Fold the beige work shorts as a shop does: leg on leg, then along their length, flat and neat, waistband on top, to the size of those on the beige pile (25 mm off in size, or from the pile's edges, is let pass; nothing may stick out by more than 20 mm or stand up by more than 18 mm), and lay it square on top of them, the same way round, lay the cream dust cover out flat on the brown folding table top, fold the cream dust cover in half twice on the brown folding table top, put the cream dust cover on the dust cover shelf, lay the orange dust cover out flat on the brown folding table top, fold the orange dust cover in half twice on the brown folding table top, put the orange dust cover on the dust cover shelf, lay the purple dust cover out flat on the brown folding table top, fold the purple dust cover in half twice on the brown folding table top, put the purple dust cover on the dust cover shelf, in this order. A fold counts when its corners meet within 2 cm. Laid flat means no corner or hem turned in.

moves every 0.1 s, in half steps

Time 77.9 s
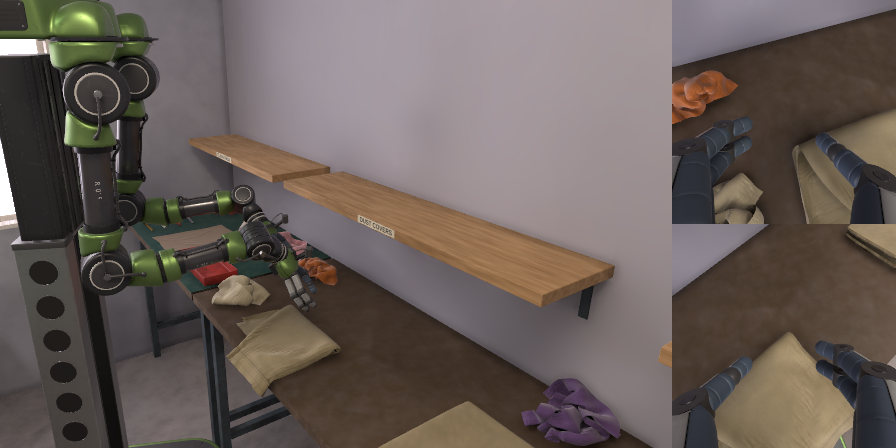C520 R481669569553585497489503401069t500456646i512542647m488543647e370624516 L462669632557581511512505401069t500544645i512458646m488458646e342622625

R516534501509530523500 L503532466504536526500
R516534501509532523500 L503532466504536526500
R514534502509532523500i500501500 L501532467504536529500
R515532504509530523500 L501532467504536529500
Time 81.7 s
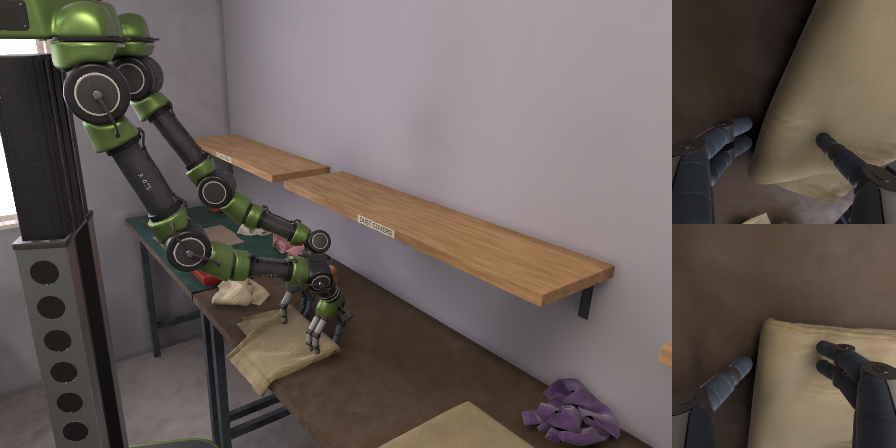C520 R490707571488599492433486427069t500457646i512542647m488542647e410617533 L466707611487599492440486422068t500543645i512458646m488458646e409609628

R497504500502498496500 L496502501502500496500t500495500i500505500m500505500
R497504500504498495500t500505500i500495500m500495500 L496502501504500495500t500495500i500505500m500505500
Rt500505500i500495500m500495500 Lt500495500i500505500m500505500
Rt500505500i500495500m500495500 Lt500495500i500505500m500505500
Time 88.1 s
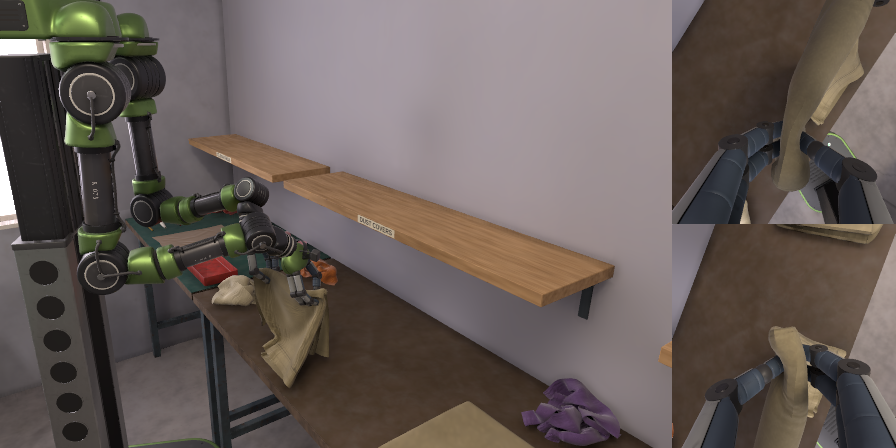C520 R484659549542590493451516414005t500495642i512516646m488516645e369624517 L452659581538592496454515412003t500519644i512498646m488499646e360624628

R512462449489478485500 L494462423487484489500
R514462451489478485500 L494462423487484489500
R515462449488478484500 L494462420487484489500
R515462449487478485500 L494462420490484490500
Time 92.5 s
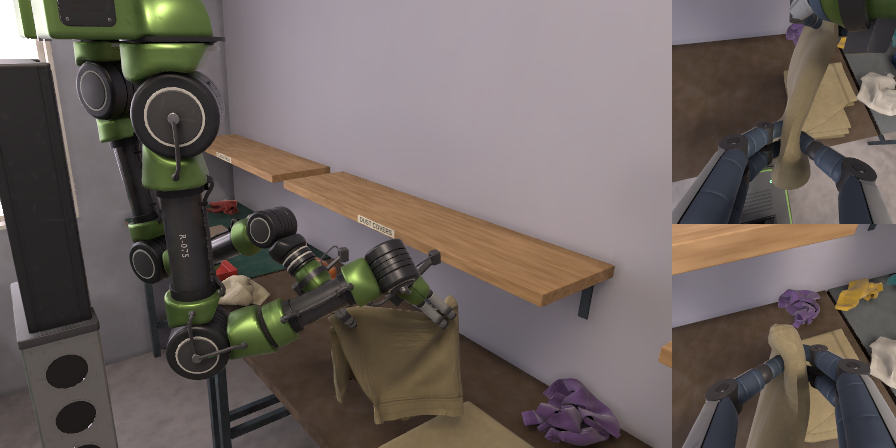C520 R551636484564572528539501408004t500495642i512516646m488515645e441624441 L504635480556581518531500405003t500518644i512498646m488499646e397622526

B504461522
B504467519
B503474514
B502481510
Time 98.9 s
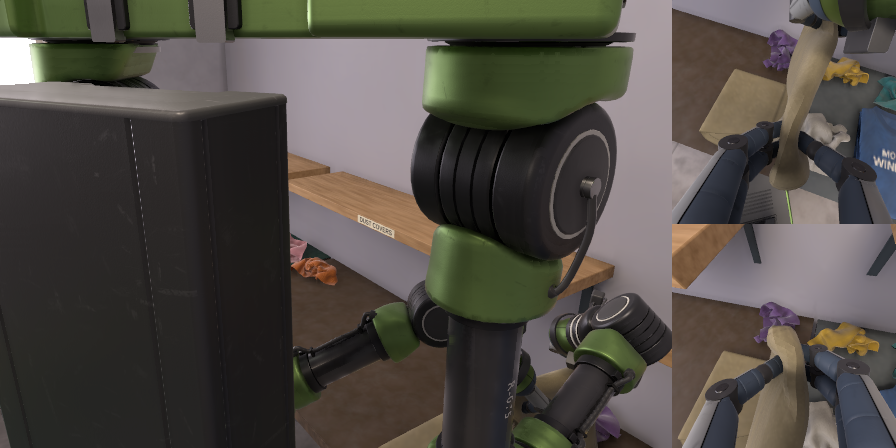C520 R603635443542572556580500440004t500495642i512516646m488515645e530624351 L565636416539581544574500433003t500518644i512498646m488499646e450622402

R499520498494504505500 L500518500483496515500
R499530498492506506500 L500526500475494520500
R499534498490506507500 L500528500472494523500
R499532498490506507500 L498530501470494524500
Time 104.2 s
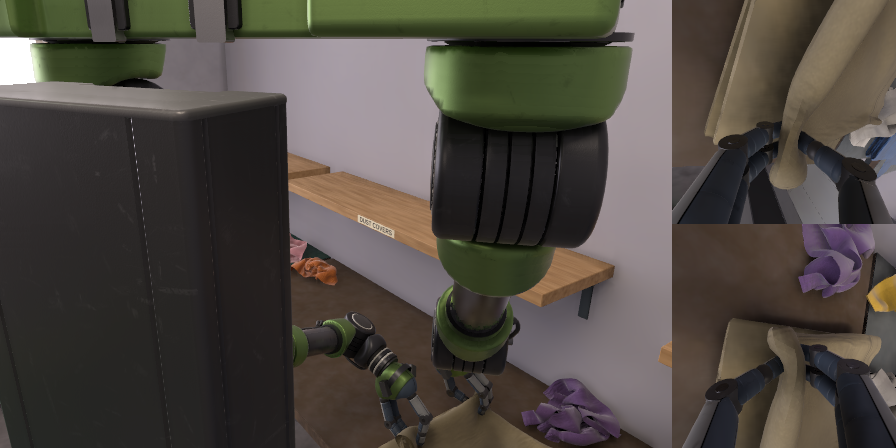C520 R574695489547587483566453441004t500495642i512516646m488516646e543603410 L535694463529588462572454448002t500518644i512499646m488499646e457616432

R489506513488502494500 L485512521483500490500
L487506517487500492500
R494498499496500498500
R496496495
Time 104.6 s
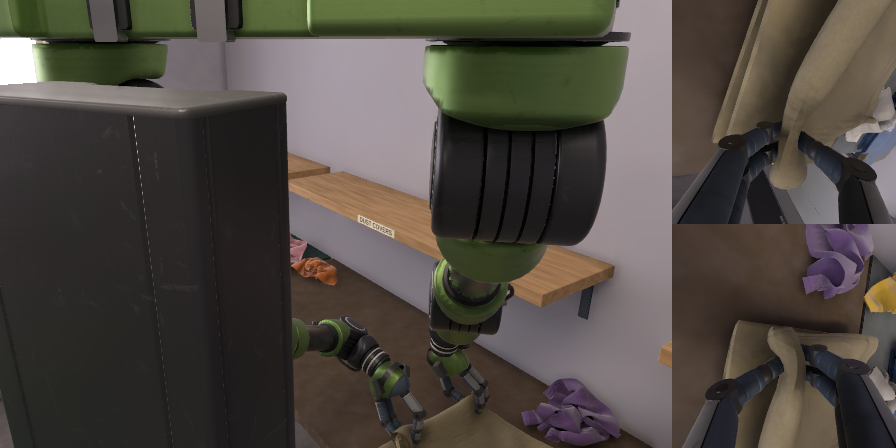C520 R573696491549585479564449443004t500495641i512516646m488516646e543593420 L533696466532584457570448451002t500518644i512499646m488499646e459612439

hold
hold
hold
hold
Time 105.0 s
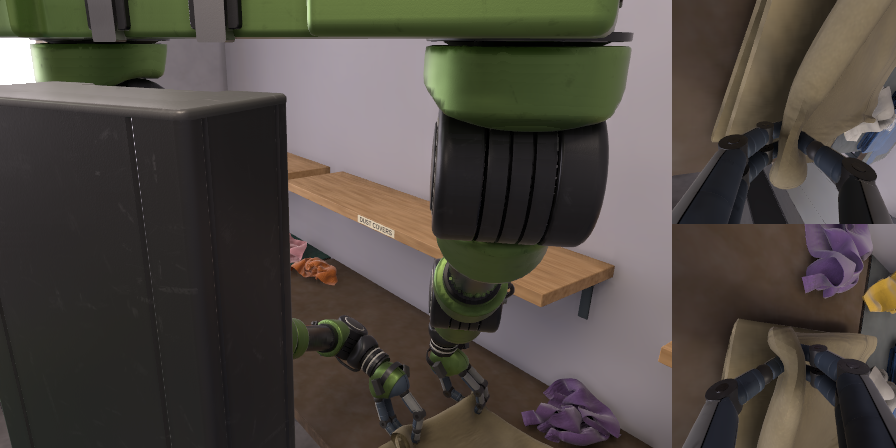C520 R572696491549585479564449443004t500495641i512516646m488516646e543593420 L533696466532584456570448451002t500518644i512499646m488499646e459612439

R499494496e500508497
R499494496e498528484 Le496516495
Re496550474 Le490530490
Re495566469 Le487544482
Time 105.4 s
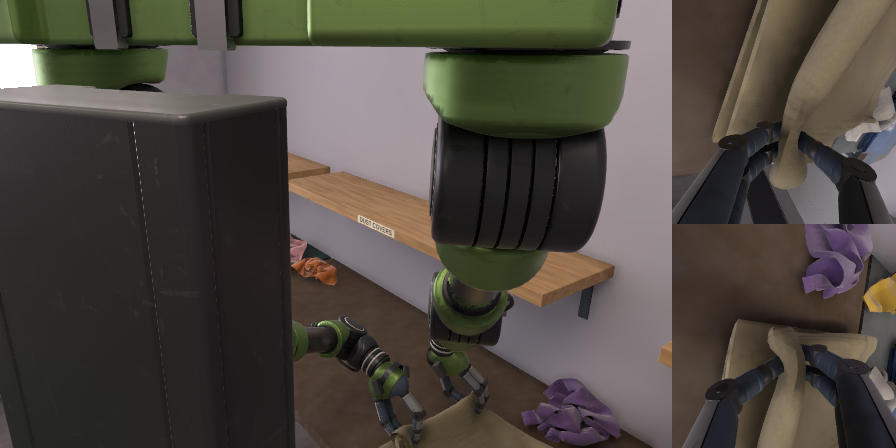C520 R572696491549585479565449443004t500495641i512516646m488516646e543597418 L533696466532584457570448451002t500518644i512499646m488499646e458614438

Re495572469 Le484552482
Re494574472 L499496498e485560479
Re497574475 Le485564479
Re496572481 Le487566482
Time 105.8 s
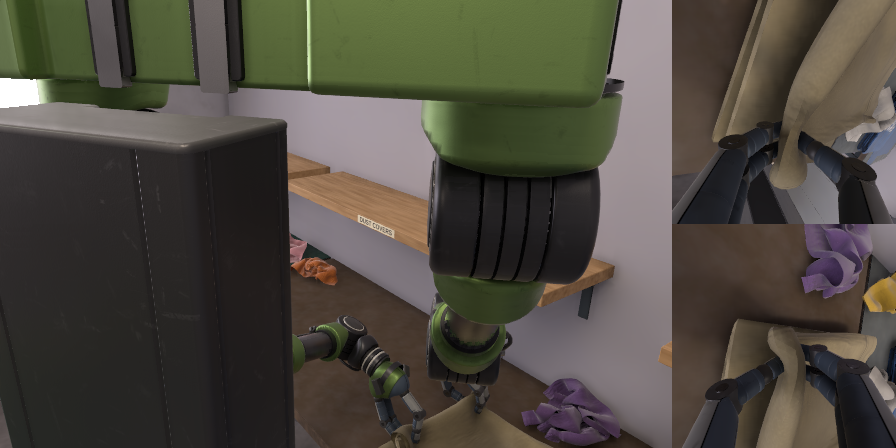C520 R572695491549585479565449443004t500495641i512516646m488516646e541609412 L533696466532584457570448451002t500518644i512499646m488499646e456623434

Re498568484 Le488564484
Re497560490 Le491558487
Re500552493 Le493552490
R499498498e500542497 L499500498e495542494
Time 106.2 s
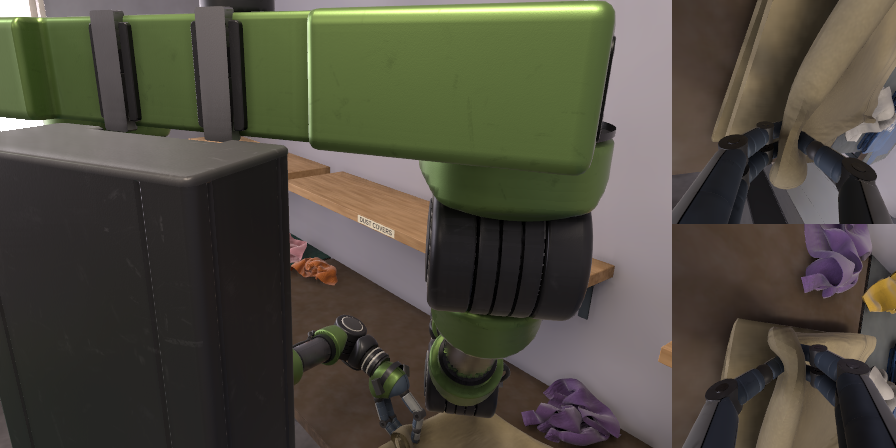C520 R572695491549585479565449443004t500495641i512516646m488516646e541620409 L533696466532584457570448451002t500518644i512499646m488499646e454633431

Re500530500 Le498532497
hold
hold
hold
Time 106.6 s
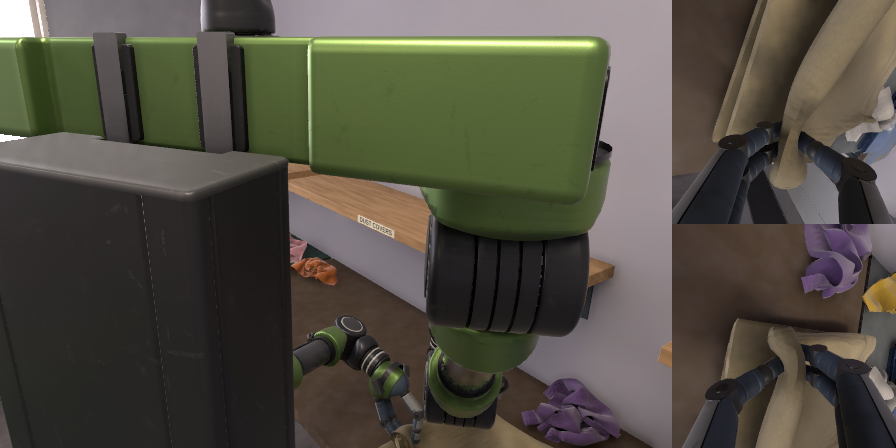C520 R572695491549585479564449443004t500495641i512516646m488516646e541624408 L533696466532584457570448451002t500518644i512499646m488499646e453637430

hold
R496506505494502495500 L494504502496500495500
R492512513487502489500 L491508509493498490500
R487516519482502486500 L489514513489496485500
R485514521482500486500 L489514515488496487500
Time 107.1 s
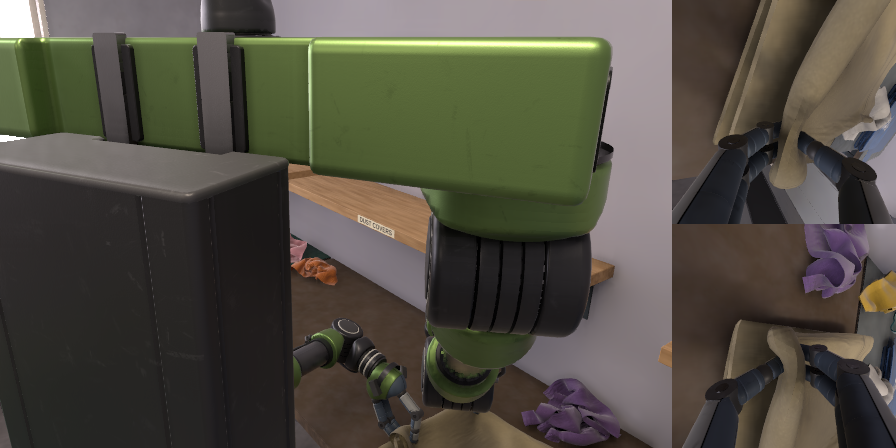C520 R572697492552581474562443445004t500495641i512516646m488516646e540619414 L532697467536581454568444453002t500518644i512499646m488499646e453636432

R486508515487500489500 L491510511492498489500
hold
hold
hold
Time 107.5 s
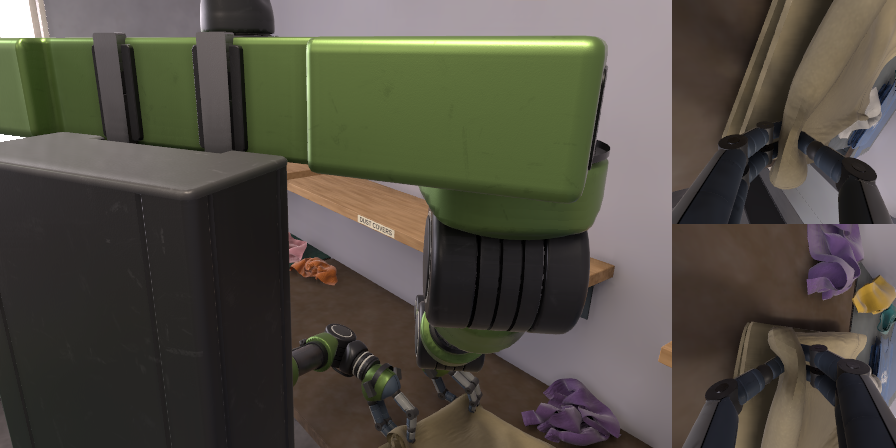C520 R570698494556577469559437449004t500495641i512516646m488516646e539611422 L532698468540578452566439456002t500518644i512499646m488499646e453636434

hold
R500498497
hold
hold
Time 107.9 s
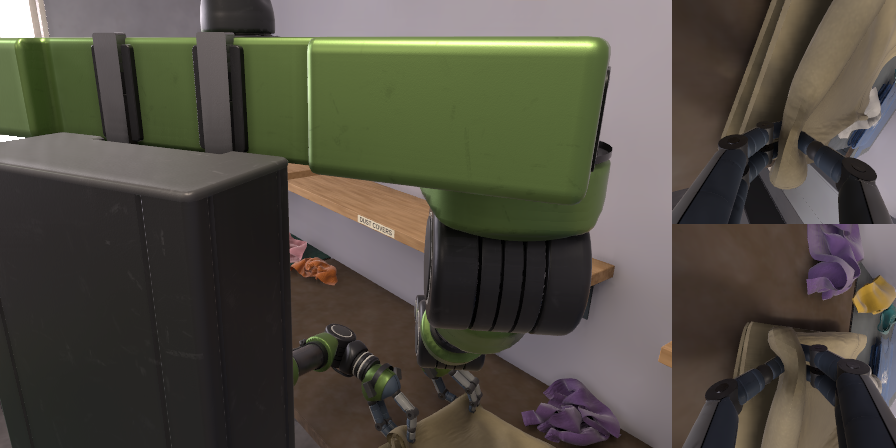C520 R571698494556577470559437449004t500495641i512516646m488516646e539610423 L532698468540578452566439456002t500518644i512499646m488499646e453635434

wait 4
L500498497
hold
hold
R497494500503500500500t500511494i500487494m500487494 L497496500501500502500t500481492i500512493m500512493
R496492501504500502500t500494501i500500499m500500499 L494494502502500503500t500496498i500493499m500493499
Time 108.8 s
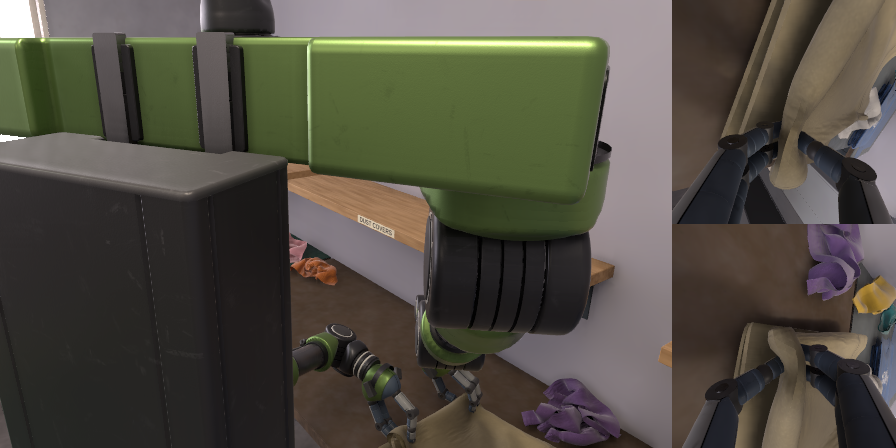C520 R570698494556577470559438448004t500495641i512516646m488516646e539611423 L532698468540578452566439456003t500518644i512498646m488499646e453636434

R494490502t500473504i500516501m500516501 L494492505505500504500t500514501i500473501m500471501
R492490506505498504500t500472504i500522501m500522501 L492490506505500504500t500521502i500468501m500466501
R488488511510498503500t500469502i500521501m500520501 L489488513508498504500t500524501i500470500m500470500
R483488517512496503500t500480501i500511500m500511500 L484486519511498505500t500512501i500483500
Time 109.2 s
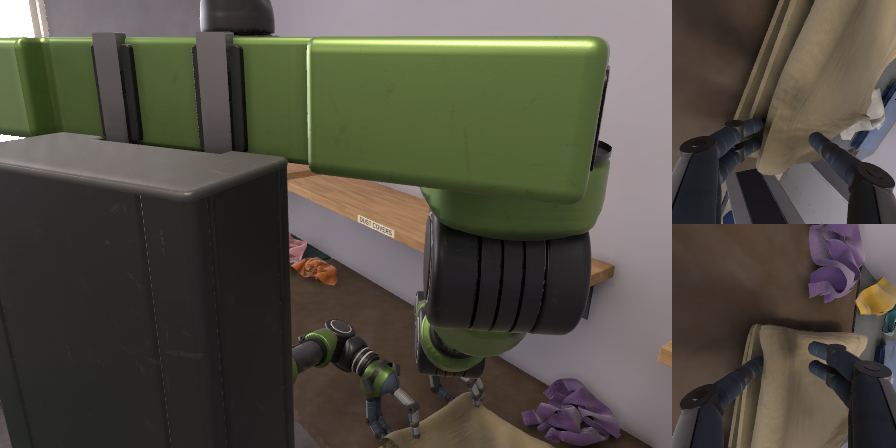C520 R569696496555579473560441447051t500468645i512537647m488536647e539612421 L530697470538580455568442454056t500539645i512466646m488465647e452636433

R480488520514496502500t500483500 L480484524514498505500t500503500i500493500m500493500
R479486522514496502500t500494500m500501500 L480482527514498505500m500498500
R479482525517496503500t500501500 L480482527514498505500
R479480525517496503500t500504500 L479480525514498505500
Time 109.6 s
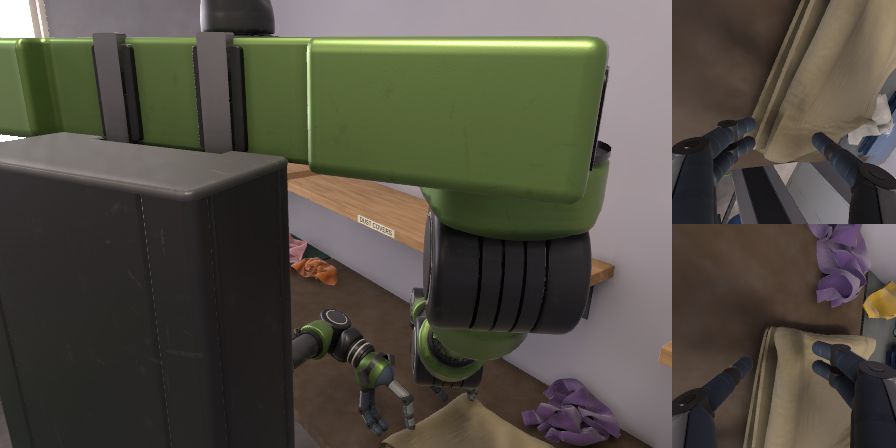C520 R566695501554582481562446444064t500458645i512538647m488538647e538615418 L527694475537584461570447451061t500539646i512462647m488462646e451637432

R483474517524494502500 L483474517521498505500
R487466507528494502500 L487466507528496504500
R492460496531492502500 L492460499534496503500
R494454492534492503500 L495454494537496503500
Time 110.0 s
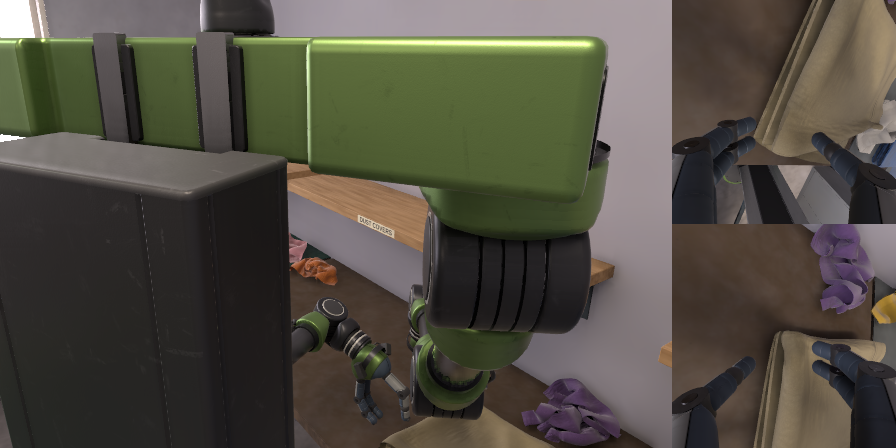C520 R564690503553585495565455439061t500460645i512538647m488538647e536623410 L525689477536590475572456445061t500539646i512462647m488462646e448639428

R496454491536492501500 L495452494537496503500
R495454494537492503500 L495454494537496503500
R496456495537492503500 L494454495537496503500
R497454490534494503500 L494454495537496503500
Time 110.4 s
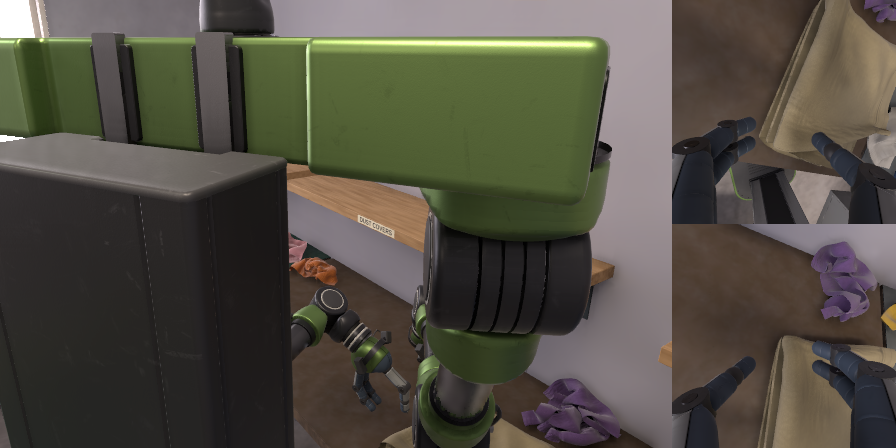C520 R563683503552585514569469434061t500460645i512538647m488538647e536631398 L524682477534594494573469439061t500539646i512462647m488462646e444641420

R506454461531496502500 L496454491534498500500
R516452429526496501500 L501452487530502498500
R525452405522496504500 L503452483529504496500
R530450394520498503500 L505450484526506496500
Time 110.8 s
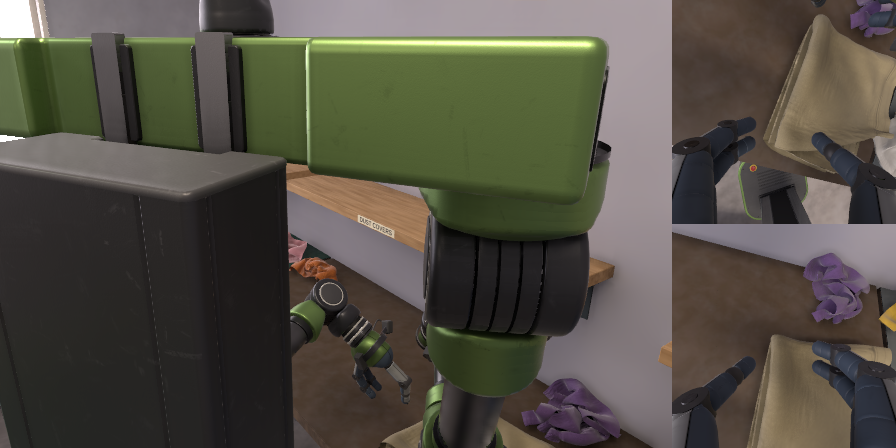C520 R565675493550582527570480432061t500460645i512538647m488538647e535638384 L524675475535593510573480435061t500539646i512462647m488462646e441643414

R532452390520498503500 L505452484526506496500
R532452390518498501500 L505452484526506496500
R530452392518498501500 L503454483526506496500
R530452392518498501500 L503452483528506494500
